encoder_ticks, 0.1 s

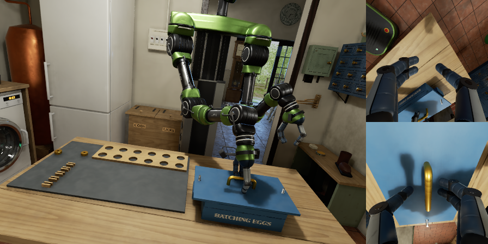R joints -19 35 73 -10 -73 -152, 689 -3 98, -6 13 -99, -99 11 8, 49, tips 0 -36 144, 12 31 147, -12 29 146. L joints 5 0 136 -21 -92 -161, 468 304 177, 12 8 -99, 82 55 14, 34, tips 0 26 145, 12 -25 147, -12 -25 146. Torso joints 599. Base. Camera 1268 -319 501, -94 13 -32, 10 99 12
1826,2449,2875,1936,1218,323,49,0,-36,144,12,31,147,-12,29,146,2105,2052,3599,1809,1000,220,34,0,26,145,12,-25,147,-12,-25,146,599,0,0,2048

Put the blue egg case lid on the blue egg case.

1827,2459,2900,1939,1181,316,57,0,-45,144,12,30,147,-12,29,146,2105,2052,3601,1809,999,220,34,0,25,145,12,-24,147,-12,-25,146,599,0,0,2048
